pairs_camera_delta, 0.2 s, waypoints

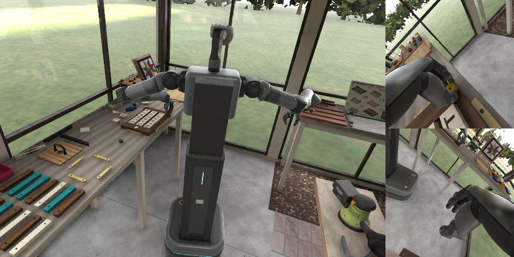R 713 -39 1763, -6 87 50, -94 -22 27, 44, tips 17 17 124, 26 77 125, 6 77 124, -13 40 67. L -187 -129 1867, -9 86 50, -54 39 -75, 19, tips 17 -29 123, 25 -64 125, 6 -64 124, -13 -40 62. Base. Camera 1744, 8 -86 -51

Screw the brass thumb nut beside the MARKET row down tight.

R: position x=+0 y=+0 z=+1 grip=-1 thumb thumb_x=+0 thumb_y=+0 thumb_z=+0 index index_x=+0 index_y=+0 index_z=+0 middle middle_x=+0 middle_y=+0 middle_z=+0 ring ring_x=+0 ring_y=+0 ring_z=-1 | L: position x=-1 y=+0 z=+1 rotation rx=-2.0 ry=+16.7 rz=+9.9 grip=-15 thumb thumb_x=+3 thumb_y=-23 thumb_z=-8 index index_x=-1 index_y=+13 index_z=-5 middle middle_x=+0 middle_y=+10 middle_z=-4 ring ring_x=+0 ring_y=+0 ring_z=-3 | base forward=+0 left=+0 turn_left=+0.0
